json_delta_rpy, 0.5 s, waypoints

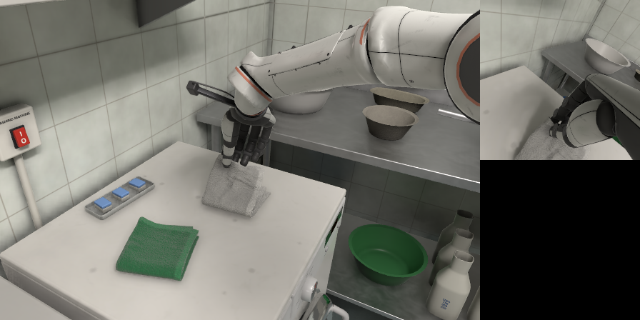R 763 225 103, 12 19 -97, 93 -37 4, 0, tips 22 57 178, 32 75 180, 6 73 178, -18 70 173, -39 73 155. Camera -22 363 546, 85 -18 -49, -19 -98 2

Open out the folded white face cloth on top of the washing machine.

{"arm": {"position": {"x": 16.6, "y": -3.4, "z": 67.3}, "rotation": {"roll": 12.6, "pitch": -7.8, "yaw": 9.8}, "thumb": {"thumb_x": 3.4, "thumb_y": 39.0, "thumb_z": -17.4}, "index": {"index_x": -4.3, "index_y": -23.7, "index_z": -10.0}, "middle": {"middle_x": 0.3, "middle_y": -10.6, "middle_z": -5.6}, "ring": {"ring_x": 0.0, "ring_y": -0.1, "ring_z": 0.0}, "little": {"little_x": 0.1, "little_y": 0.0, "little_z": 0.0}}}
